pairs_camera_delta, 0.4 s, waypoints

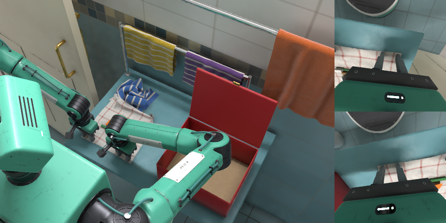R -172 176 1484, 1 57 82, -85 -43 31, 33. L -325 102 1539, 1 58 82, -85 -43 31, 33. Base. Camera 1328, -1 -57 -82

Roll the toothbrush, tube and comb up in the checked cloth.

R: position x=-1 y=+2 z=+3 | L: position x=+1 y=+3 z=+2 rotation rx=-0.1 ry=+0.0 rz=+0.1 | base forward=+0 left=+0 turn_left=+0.0
